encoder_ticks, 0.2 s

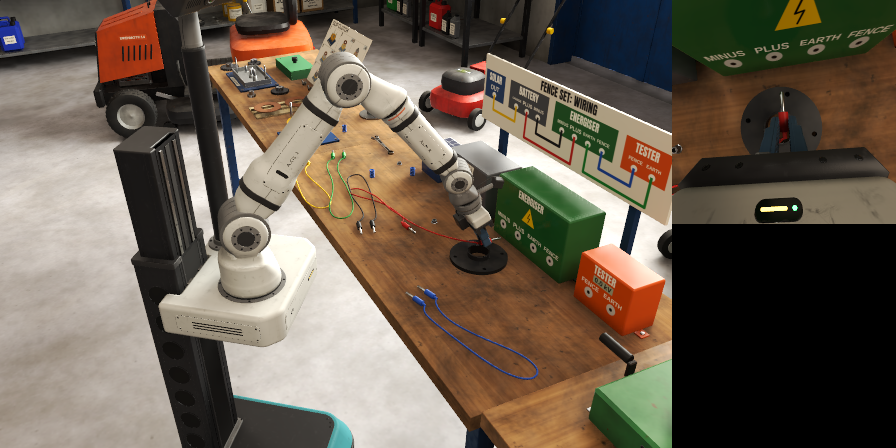R joints -27 33 108 10 15 -15, 592 282 913, 35 23 -91, 55 -84 0, 12. Torso joints 495. Base. Camera 608 -1095 1801, -24 82 -53, 96 26 -5
1741,2421,3281,2162,2215,1875,12,495,0,0,2048

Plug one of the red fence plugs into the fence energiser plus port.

1743,2463,3222,2210,2237,1791,0,495,0,0,2048
